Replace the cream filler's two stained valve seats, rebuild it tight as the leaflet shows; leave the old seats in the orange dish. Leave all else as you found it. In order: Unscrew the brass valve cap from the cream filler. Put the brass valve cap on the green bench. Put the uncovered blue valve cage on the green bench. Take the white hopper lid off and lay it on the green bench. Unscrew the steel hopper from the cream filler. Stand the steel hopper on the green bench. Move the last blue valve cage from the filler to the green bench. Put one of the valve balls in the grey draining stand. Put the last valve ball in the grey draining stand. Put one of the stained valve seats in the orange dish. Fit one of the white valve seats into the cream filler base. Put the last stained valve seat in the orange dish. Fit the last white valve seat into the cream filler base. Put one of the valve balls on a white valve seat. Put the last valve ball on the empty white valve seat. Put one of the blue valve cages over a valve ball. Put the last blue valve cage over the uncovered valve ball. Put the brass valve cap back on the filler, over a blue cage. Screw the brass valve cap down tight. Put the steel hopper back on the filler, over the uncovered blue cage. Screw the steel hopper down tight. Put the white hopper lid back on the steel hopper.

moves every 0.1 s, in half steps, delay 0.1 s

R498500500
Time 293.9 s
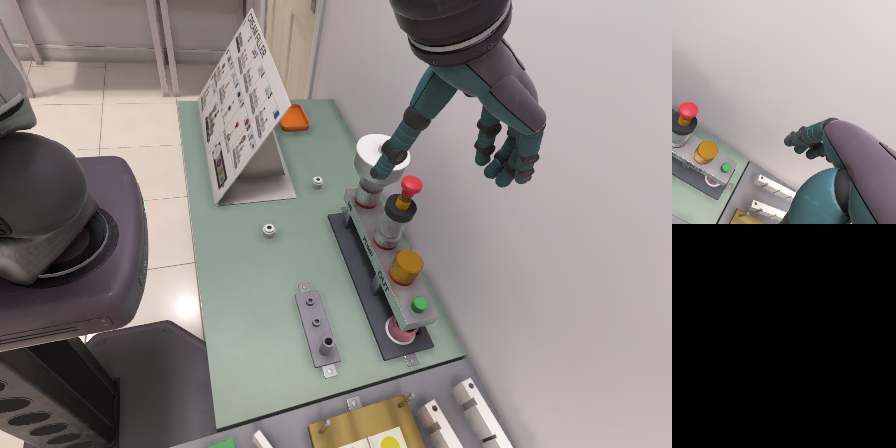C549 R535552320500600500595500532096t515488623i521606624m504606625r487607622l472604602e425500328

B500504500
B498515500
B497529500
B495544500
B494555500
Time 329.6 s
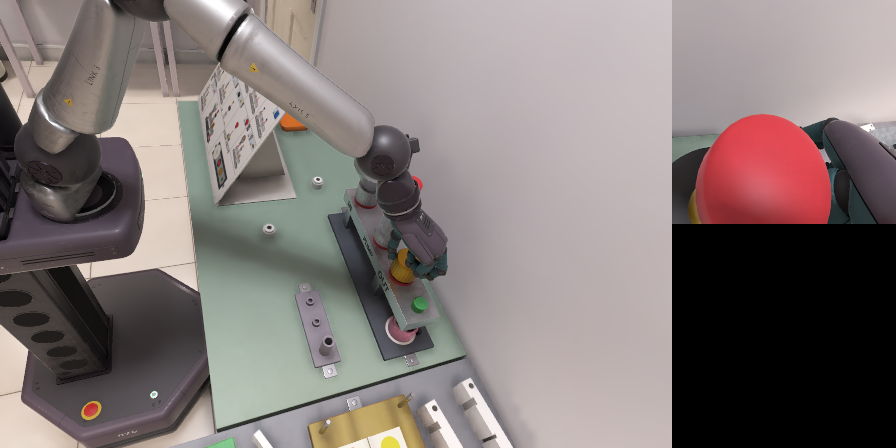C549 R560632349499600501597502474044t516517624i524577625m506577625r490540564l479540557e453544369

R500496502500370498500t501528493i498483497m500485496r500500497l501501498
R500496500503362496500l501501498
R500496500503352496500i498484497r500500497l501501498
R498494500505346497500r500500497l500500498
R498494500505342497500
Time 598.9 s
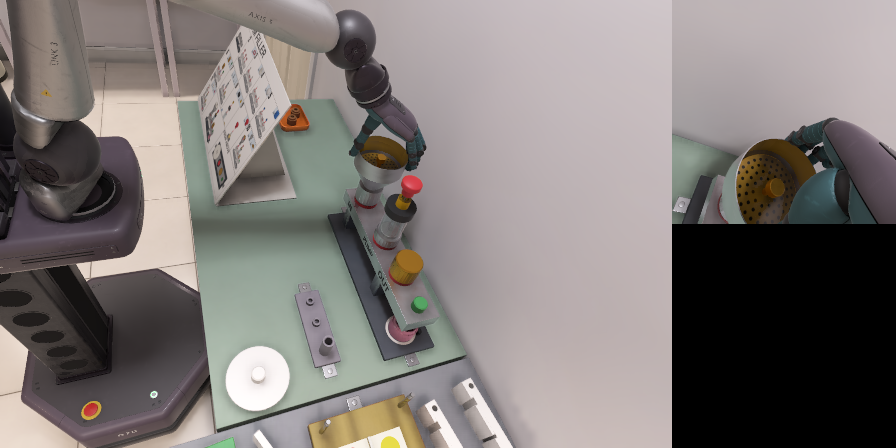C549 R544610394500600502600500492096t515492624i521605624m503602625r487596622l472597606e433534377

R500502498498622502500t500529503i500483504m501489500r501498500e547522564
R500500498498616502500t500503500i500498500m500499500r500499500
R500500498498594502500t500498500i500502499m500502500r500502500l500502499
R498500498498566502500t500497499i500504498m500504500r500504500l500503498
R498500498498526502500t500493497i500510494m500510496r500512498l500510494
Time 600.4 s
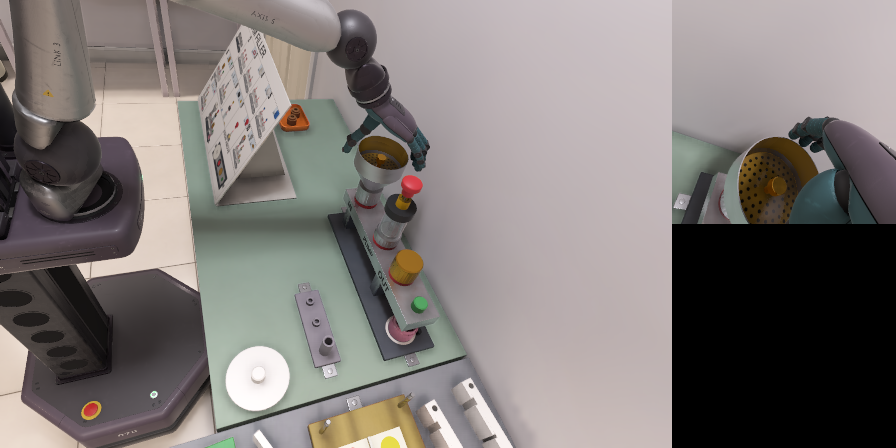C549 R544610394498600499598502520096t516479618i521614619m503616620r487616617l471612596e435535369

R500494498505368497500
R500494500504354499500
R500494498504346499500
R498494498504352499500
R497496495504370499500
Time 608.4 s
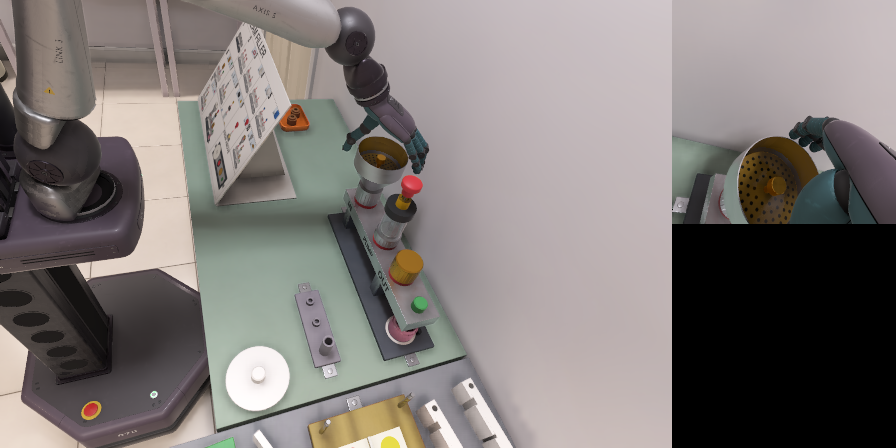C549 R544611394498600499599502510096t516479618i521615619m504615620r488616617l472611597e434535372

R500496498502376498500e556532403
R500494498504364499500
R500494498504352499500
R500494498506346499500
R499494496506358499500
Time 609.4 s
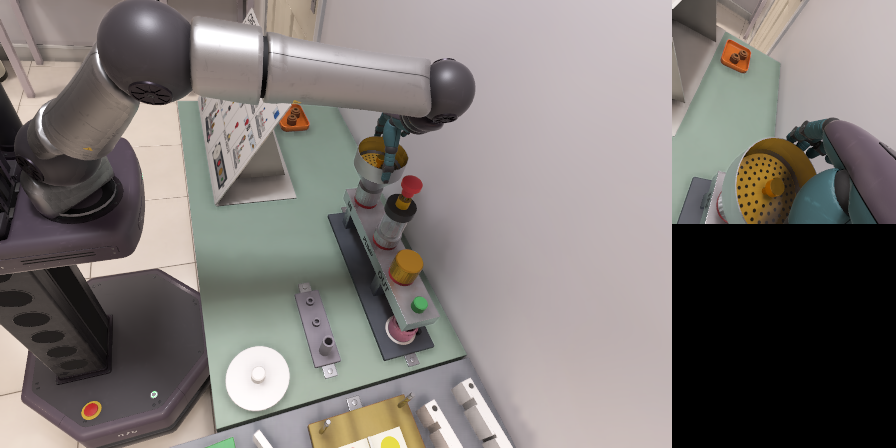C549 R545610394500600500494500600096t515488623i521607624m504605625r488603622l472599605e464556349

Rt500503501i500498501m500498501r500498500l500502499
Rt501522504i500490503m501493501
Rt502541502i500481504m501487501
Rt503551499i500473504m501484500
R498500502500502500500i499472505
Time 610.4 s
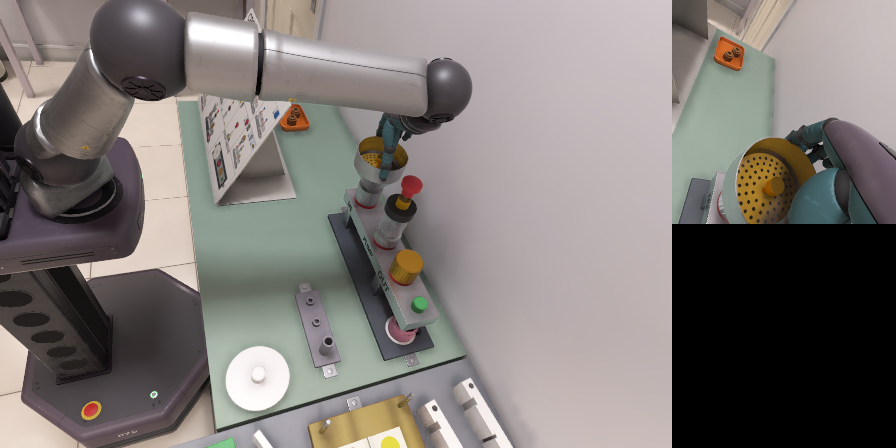C549 R545610394500600500517500599096t515492624i522605624m504603625r488598622l472597606e455549350

R498502500500610500500
R498502500500596500500t503554498i498469504
R498502500500580500500
R498502500500570498500
R498502500500564500500
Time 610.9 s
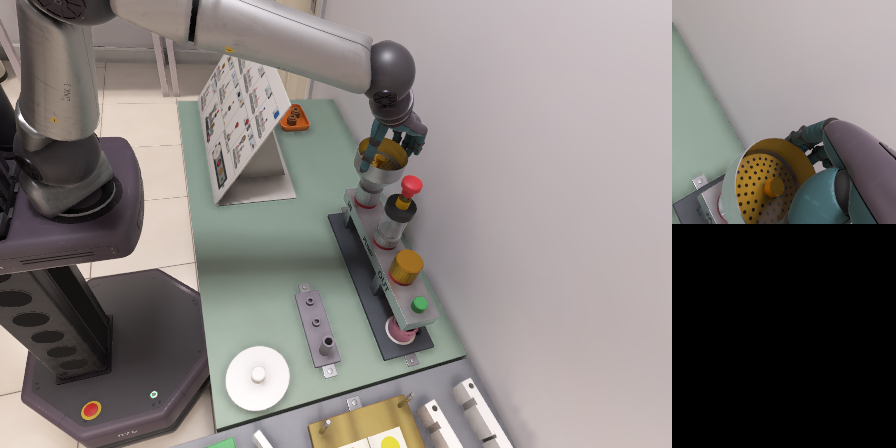C549 R545610394500600500573500568096t516492624i521604625m504602625r487596622l472597606e441539360

R498500500500562500500
R498500500500560500500
R498500500500560500500
R500500500500560500500
R500500500500562500500
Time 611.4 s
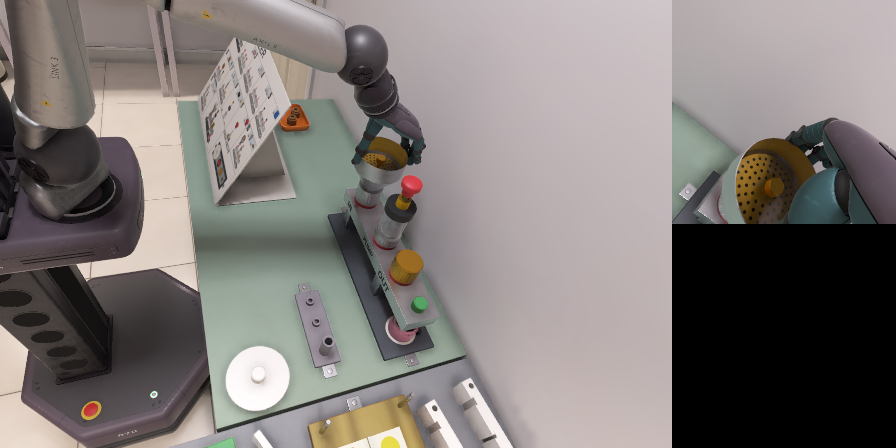C549 R544610394500600500594500534096t516492624i521604625m504602625r487596622l472597606e435535369

R500500500500562500500t501554498i499470504
R500500500500562500500
R500500498500560500500
R500500498498552500500t506554498r501495500
R501500496498542500500
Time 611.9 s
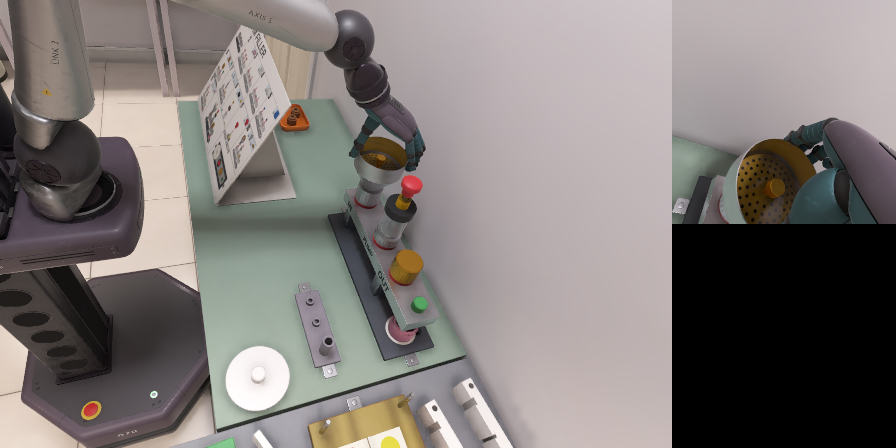C549 R544610394500600501600500496096t510492624i523604625m505602625r488598622l472597606e433534376

R498498498500492500500t510553499i496471504m499480500
Rt512554499
Rt514554499r500493501
hold
Rt505554498m500481499
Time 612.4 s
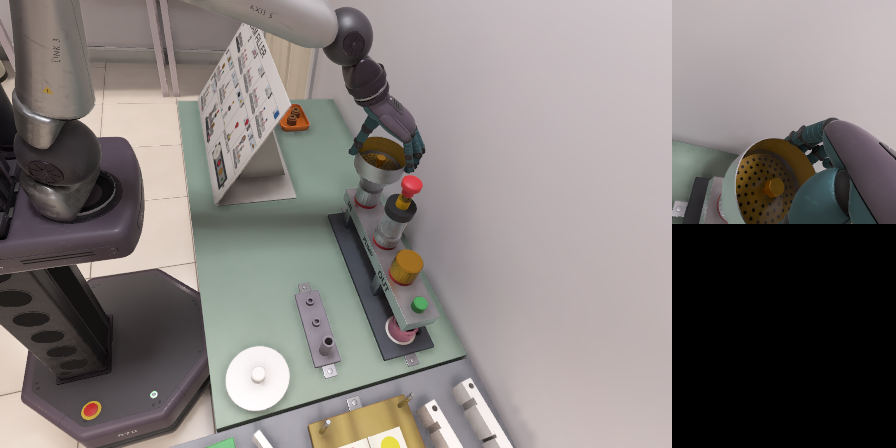C549 R544610394500600501600500497096t517492624i521604625m503602626r488596622l472597606e433534375

Rt502535503i498481504m500488500r500497500
R500500502500500500500t500508502i500496501m500497500r500499500
Rt500499500i500501499m500502500r500502500l500501499
Rt500497499i501503498m501504500r501504500l500503498
Rt501496498i500507496m501508498r501510500l500507496
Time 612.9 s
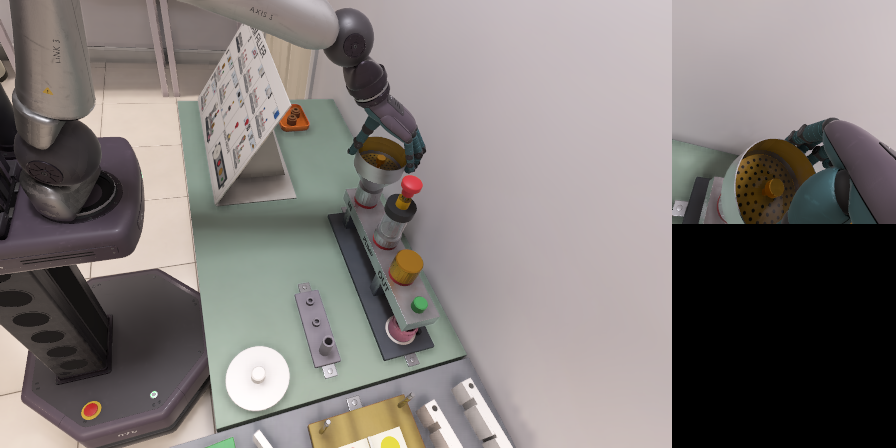C549 R544610394500600501600500498096t516488623i521606624m503604625r487598622l472596607e433534375

Rt500488493i500514492m501513494r500518495l499516490
Rt499488493i500509495m500509495l499515491
Rt498494496i500503499m500505497r500509495
Rt501500499l500506496
Rt500502501
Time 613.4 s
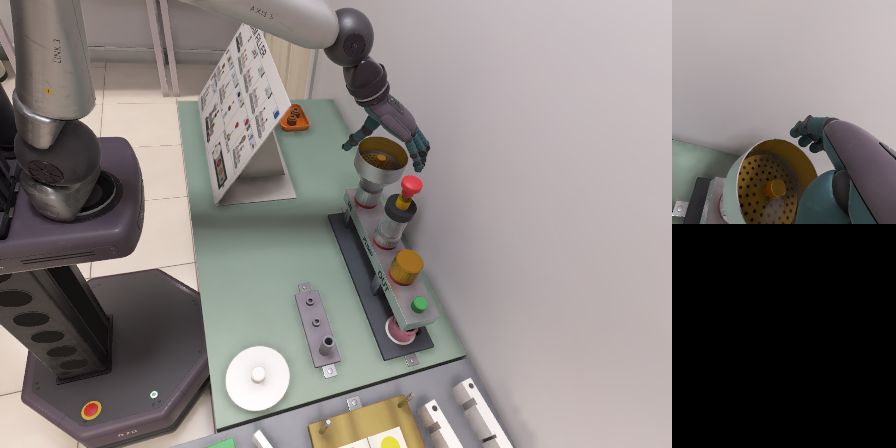C549 R544610394500600501600500497096t516478617i521616619m504615620r488615617l472611597e433534375

Rt499501501
Rt500499500
Rt502500500
R498492498500498500500t500506503i500490505m500492505r500492505l500488508
R496474497t499511506i500486506m500488505r500489505l500485509
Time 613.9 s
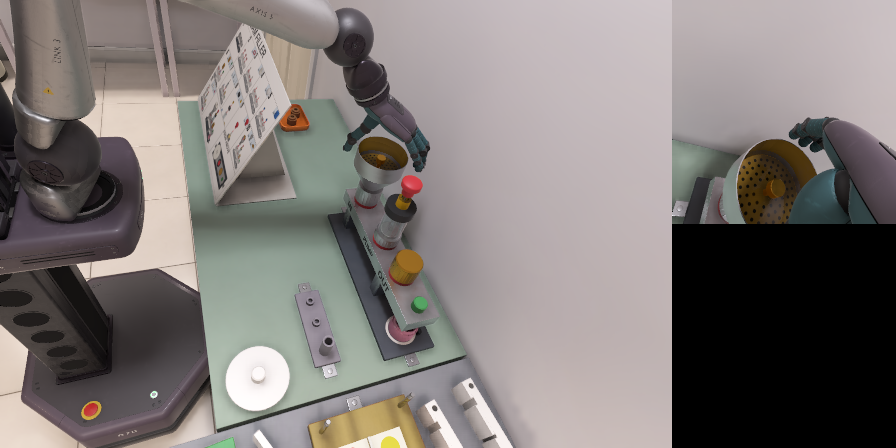C549 R544610394500600501600500498096t517480619i521613620m504614621r488614617l472610599e433534375

R491452492i500486505m500487504r500489504
R471434480500498500500t499511503i500489502m500488501r500489502l500492504
R446432461500496500500t500511502i500504499m500493501r500486501l500499501
R420448438500494500500m500502500r500487500l500495502
R406478418500494500500t500503500r500489500l500490503
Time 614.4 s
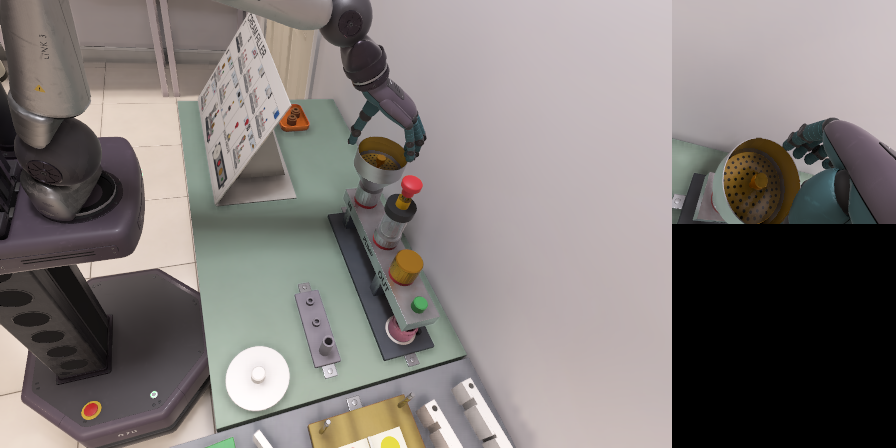C549 R539600390500600500600500500091t515497625i521606624m504599626r488593622l472595607e424532374

R409518401500494500500t500511500r500489500l500488502
R423552391500492500500t500511500r500488500l500489500
R445578387t500511500r500488500
R463592387500492500500t500510500r500495500l500498499
R473600387500494500500t500510500r500495500l500497500
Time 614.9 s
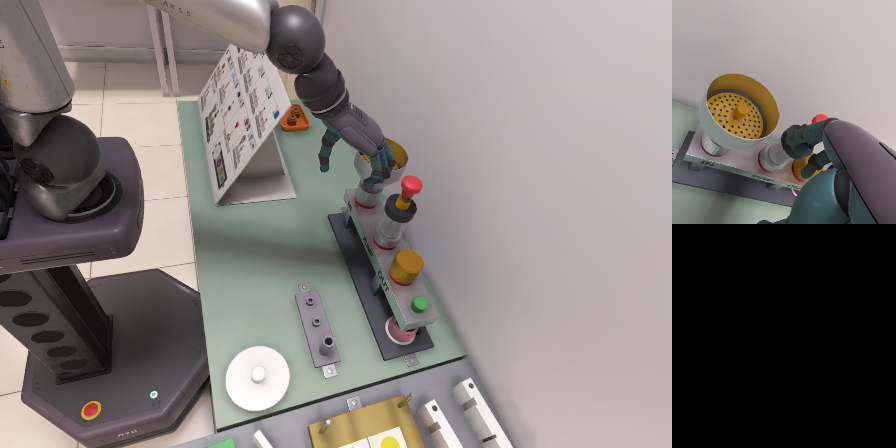C549 R525608370500600501600500504081t515510625i521608623m504603625r488577622l473579609e413531373

R477602386500492500500t500510500
R472600382t500503500i500495502m500497501r500522500l499516498
R466596379498492500500t500498500i500498501m500498500r500517500l499518498
R459590378t500501500i500488502m500488500r500495499l500497500
R453584377498492500500m500489500r500491499l501485501
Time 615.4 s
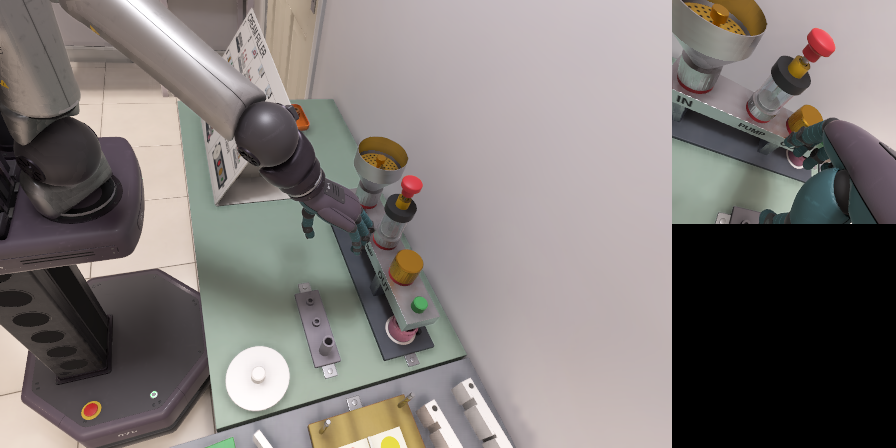C549 R520627348500600501600500509070t515516625i521603625m504599625r488589622l472591608e421532368

R446580377500492500500t500502500i500487500m500488500r500489499l501486501
R443576377500492500500t500502500i500490500m500488500r500495500l500497499
R441574376500492500500i500489500m500488500l500499500
R439570376498492500500i500488500m500488500r500495500l500499500
R436568378498492500500t500501500i500490500m500495500
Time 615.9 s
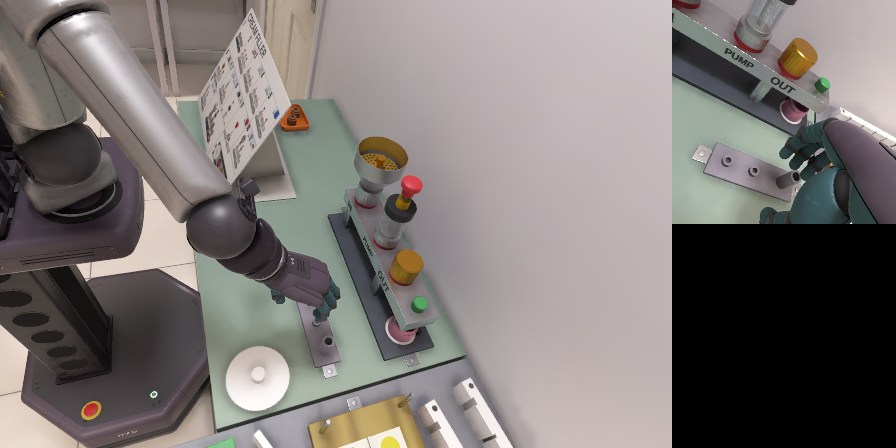C549 R509642325500600501599500514047t515519625i521583626m504579626r488576622l473577609e427535357

R437562386t500501500i500490500m500495500
R445552404500494500500i500495500m500496500
R459538429t500507498i500496499m500497499e503520442
R474522456t500501500i500498500m500498500e499514461
hold
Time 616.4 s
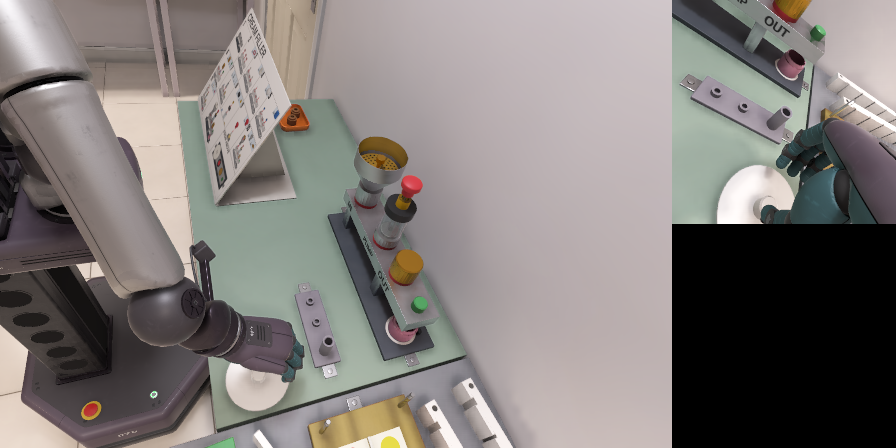C549 R500652307500600501598500517035t515523624i521574625m504574625r488574621l473576609e430539344

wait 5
R500500502
hold
hold
R500510502
R498522500
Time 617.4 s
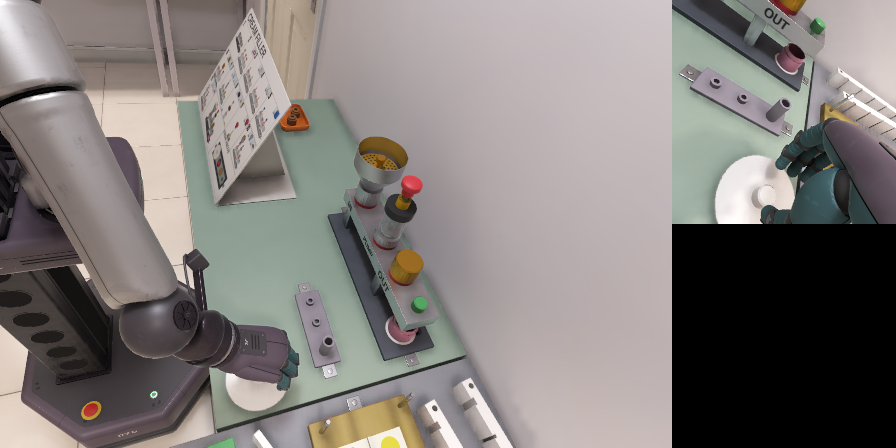C549 R500653306500600500598500517037t515521625i521573626m504573626r488574621l473576609e430540343

R498534500
R498540500
R498540500
R498538500t500506500i500493500m500494500r500494500l500495500
R498526500t500512500i500487500m500488500r500488500l500489500
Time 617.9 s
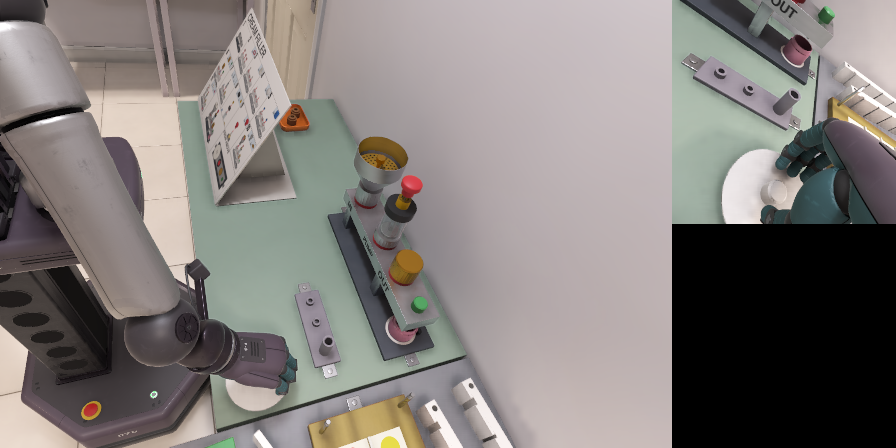C549 R499660306500600501598500518035t515522625i521572626m504572626r488573622l473575609e432542339

Rt500512500i500487500m500487500r500488500l500489500
Rt500512500i500493500m500489500r500488500l500488500
R500500502t500501499i500498499m500499499r500493500
Rt501509497i500494498m500498498r500495500l500494500
Rt501517494i500490497m501496497
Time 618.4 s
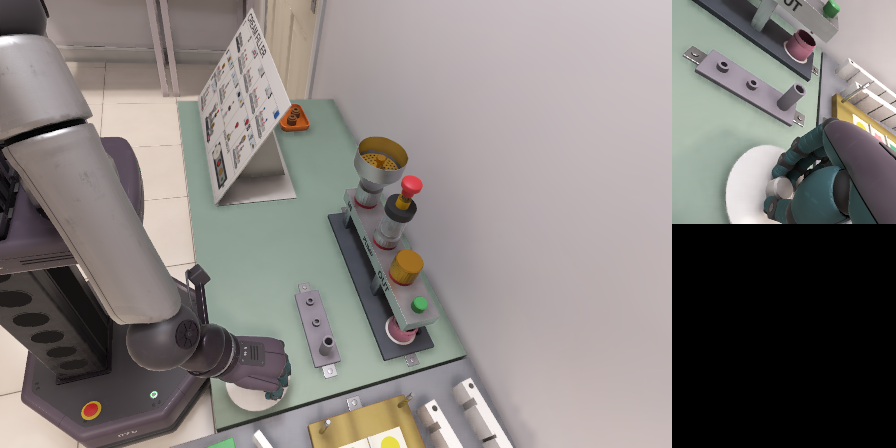C549 R499661306500600500598500517018t515529625i521562626m504563626r488557622l472560609e432543337

Rt502522492i500488496m501494497
Rt501518494i500490497
R500496502t501515495m500494498r500499500l500499500
R501478504t501514496i499490497
R504454511
R518428534
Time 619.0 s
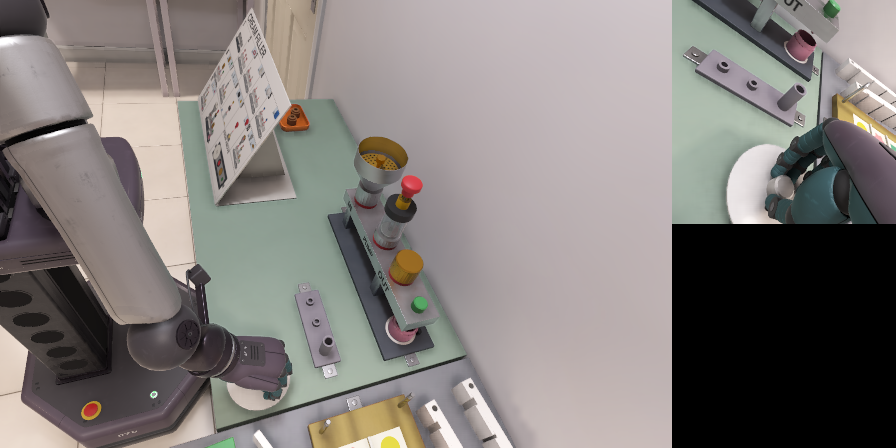C549 R500660306500600501598500517016t515531624i522561626m504563626r488555622l472557609e432542339

R533410561498500500500
R544402588t501517495i499490497m501493498
R550398601t502519493i499488496
R550398608t502521493m501492497
R550398608
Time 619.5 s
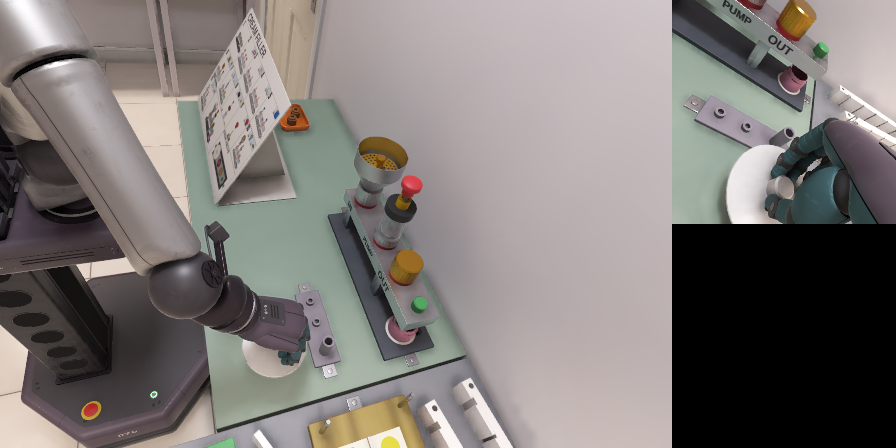C549 R507644319500600500598500518015t516532624i522561626m504563626r488555622l472557609e427535355

R548398609i498487495m500491496
R546398609
R544396610
R542396610
R539394612
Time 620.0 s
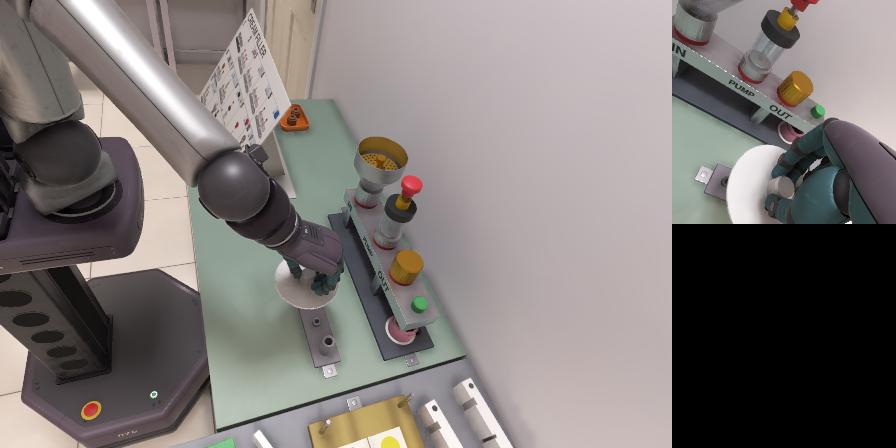C549 R516624340500600499598500518015t516532624i521561626m504563626r488555622l472557609e419532367

R537396611
R537398613
R541402614
R546410619
R552420622
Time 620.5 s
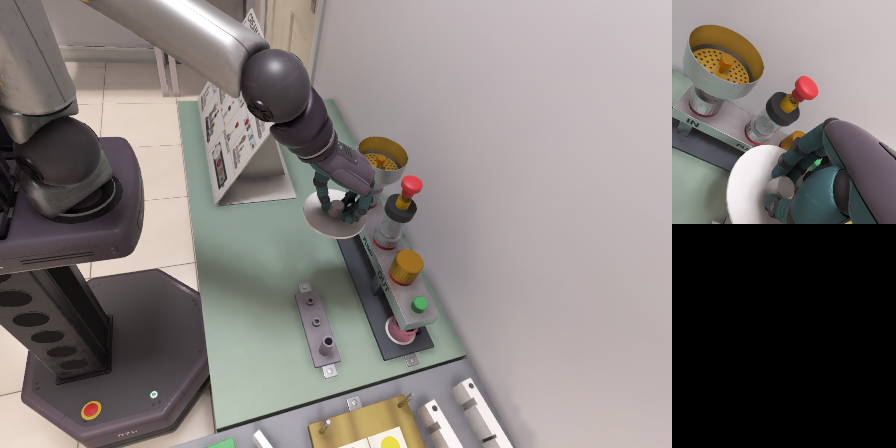C549 R524605361500600499598500518015t516532624i521561626m503563626r488555622l472557609e414531372

R561436624
R569452626
R578478623
R581502616
R568526593
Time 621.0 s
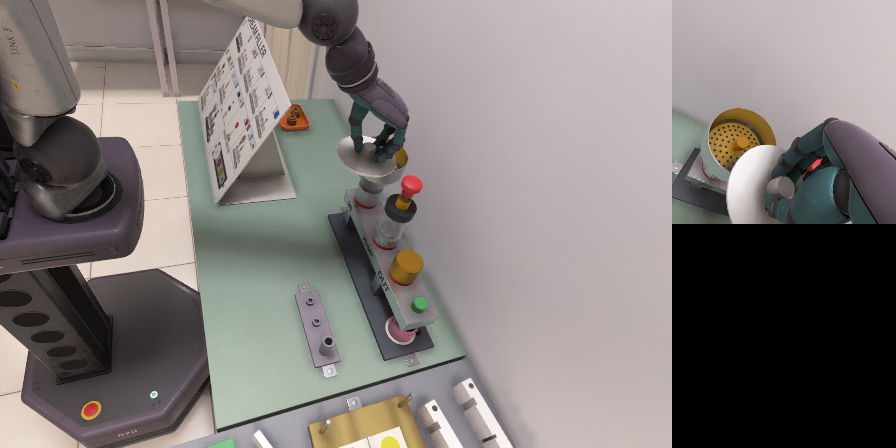C549 R536595385499600499598501518015t516532624i521561626m503563626r488555622l472557609e424532372

R547542564
R524546533
R509540514t501515495i500490497m501494498
R504528503t500505499i500497499m500498499
R500514500t500499500i500501500m500501500r500501500l500501500
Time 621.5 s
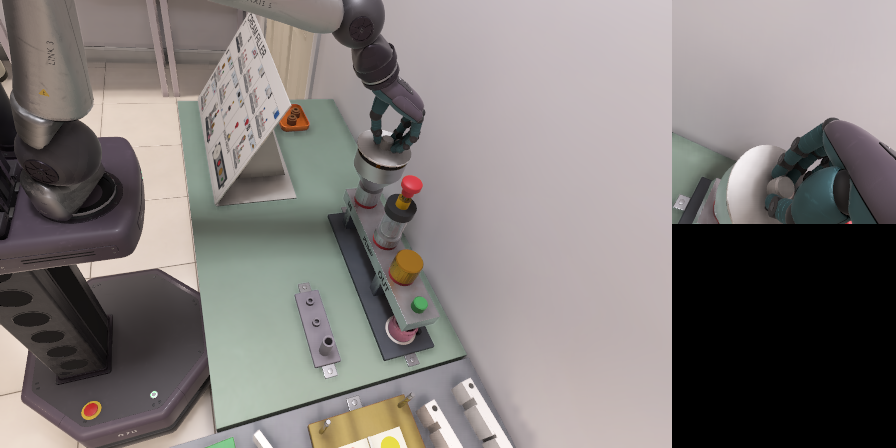C549 R544603395500600500598500518016t516531624i521561626m504563626r488555622l472557609e432534373

Rt500497500i499503500m500503500r500504500l500504500
Rt500495500i499505500m500505500r500506500l500506500
Rt500489499i500513499m500512499r500512500l500513500
Rt500491500i500511500m500509500r500511500
Rt500495500i501507500m500505500r500512500l500511500
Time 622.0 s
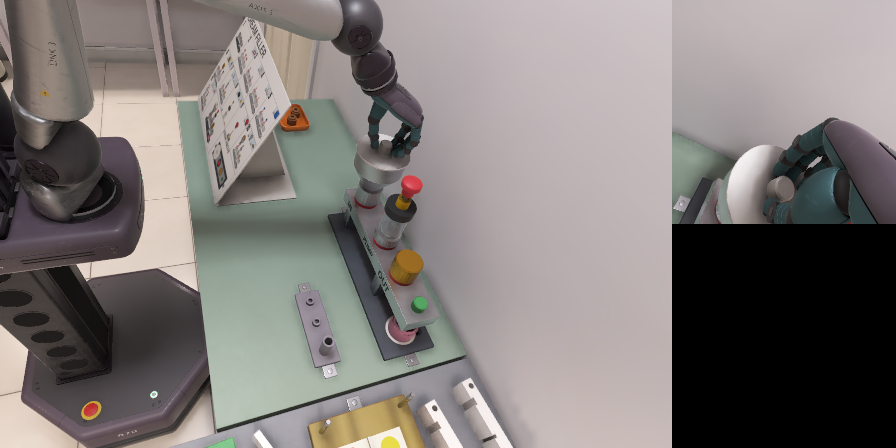C549 R544604395500600500598500518033t515523624i520570625m503572625r488564622l472567610e432534373

Ri500501500l500507500
hold
Ri500499500
R496498497
hold
hold
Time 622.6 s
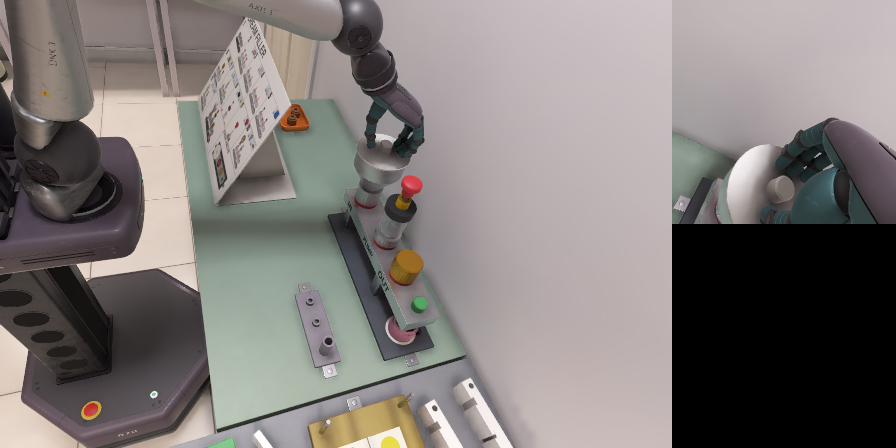C549 R544604395500600500598500518038t515520624i521573626m503574626r488574622l472576610e432534373

hold
hold
R498480498
R497458495t500494500i500506500m501505500r500506500l501506500
R488432488t500482500i500517500m501517500r500517500l501514499
R474422475500498500500t500474500i500525500m500525500r500520501l500521496
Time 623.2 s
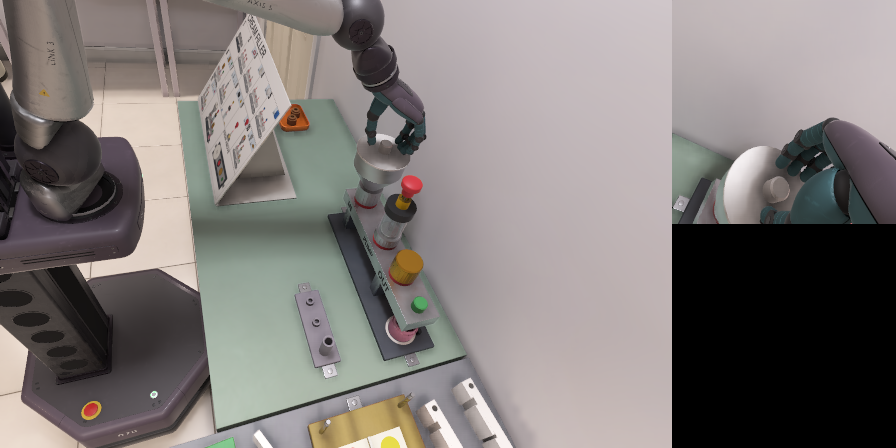C549 R544599395500600500598500517050t515515625i521580626m504580626r488580622l473582610e431534373

R449426449500496500500i500520500r500519500l500516496
R423440426502494500500i500511499m500511499r500512499
R401454409500492500500r500507499l500505498
R388464407500492500500
R378472423500492500500
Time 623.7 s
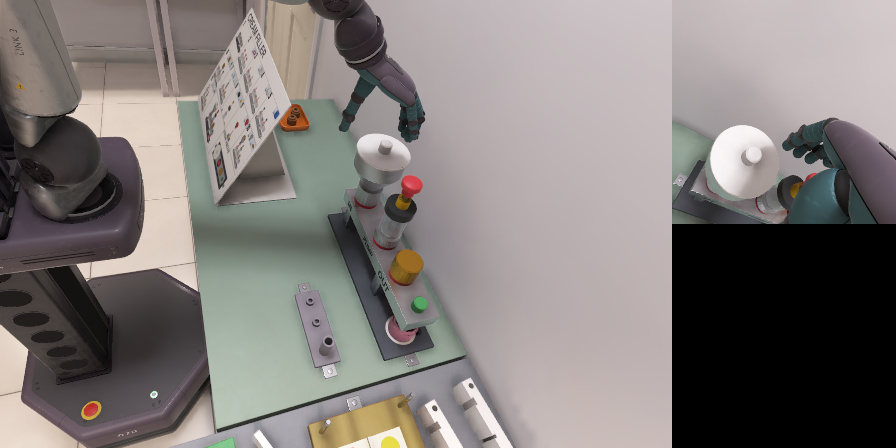C549 R530588382500600500598500521091t515493624i521600625m504600625r488600622l472600605e416531373

R375480443
R385486465500494500500
R406492480
R439496490
hold
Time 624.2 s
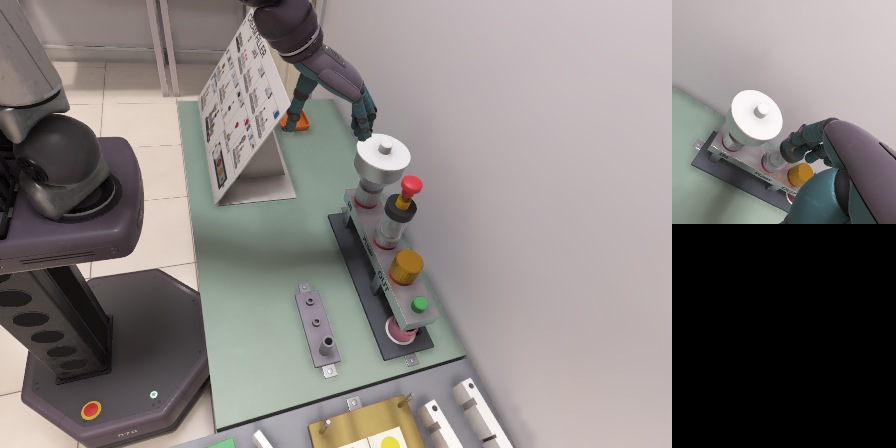C549 R510585375501600500597499524091t515493624i521600625m504600625r488600622l472600605e397531378

hold
hold
hold
hold
hold
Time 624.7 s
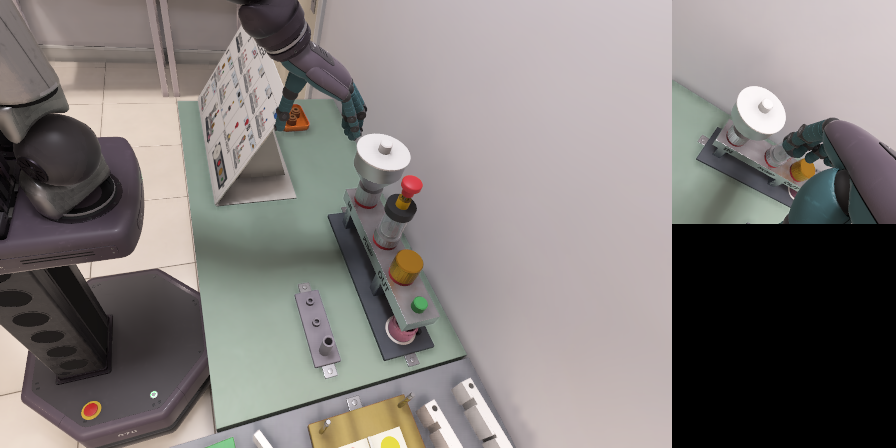C549 R509585374500600500597500525091t515493624i521600625m504600625r488601622l472600605e396532378

hold
hold
hold
hold
hold
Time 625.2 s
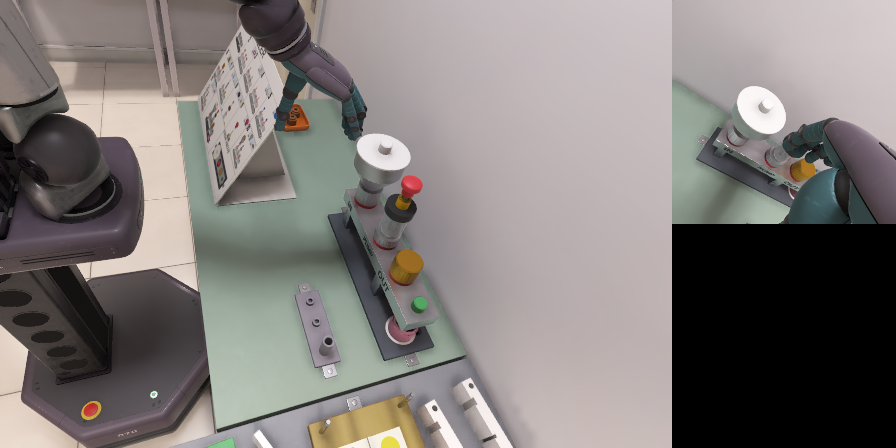C549 R509585375500600500597500525091t515493624i521600625m504600625r488601622l472600605e396532378

done
